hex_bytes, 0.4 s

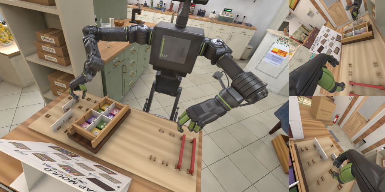R -309 534 590, 1 100 -6, -99 0 -14, 18, tips 14 31 125, 24 63 125, 7 63 125, -10 40 66, -22 40 59. L 212 396 319, 0 100 0, 99 0 17, 60, tips 15 -9 125, 24 -84 125, 6 -84 126, -10 -40 66, -21 -39 59. Base. Camera 647, 6 64 77, 99 -10 0

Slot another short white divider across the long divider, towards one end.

5AEA829087DB75DCFAD0C8008008008008008008008008008008008008008008008007FB8018008008005DD800800800800800800800800800800800800800800800800800800
